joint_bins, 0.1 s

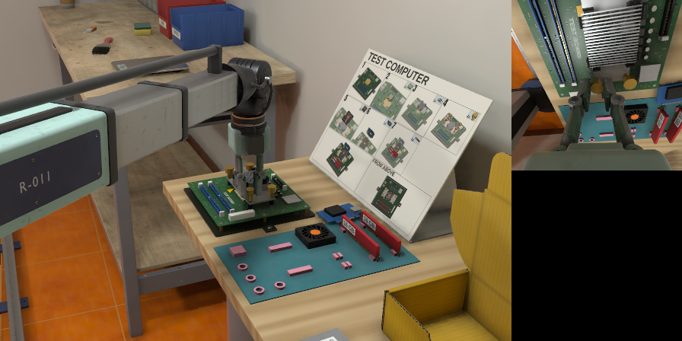R joints -42 85 160 160 0 -85 -43, 624 521 65, 0 -1 -100, 100 -8 0, 19. Torso joints 695. Base. Camera 205 -542 628, 34 84 -42, 93 -38 -1

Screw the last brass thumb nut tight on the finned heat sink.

128 128 128 128 128 128 128 50 128 128 128 128
